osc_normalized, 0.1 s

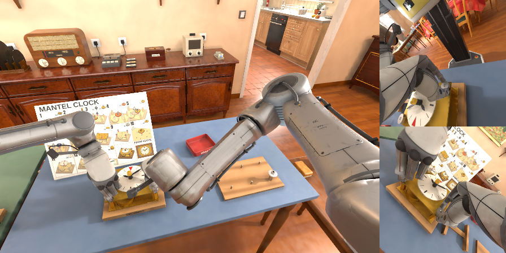R 531 -13 97, 3 0 -100, 98 21 3, 7, tips 16 34 134, 17 68 135, 7 47 75, -11 43 66. L 537 131 96, -3 -1 -100, 88 48 -3, 8, tips 16 -33 134, 17 -67 135, 7 -47 75, -11 -44 66. Base. Camera 140 -25 634, 76 -23 -61, -28 -96 0

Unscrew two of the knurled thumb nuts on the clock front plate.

[0.000, 0.000, 0.000, 0.001, 0.007, 0.358, 1.00, 0.000, 0.000, 0.000, 0.000, 0.000, 0.000, 0.000, 0.000, 0.000, 0.000, 0.006, -0.007, 0.000, 0.000, 0.000, 0.000, -0.010, 0.350, 1.00, 0.000, -0.006, 0.000, 0.000, 0.000, 0.000, 0.000, 0.000, -0.008, 0.000, -0.006, -0.007, 0.000, 0.000, 0.000]
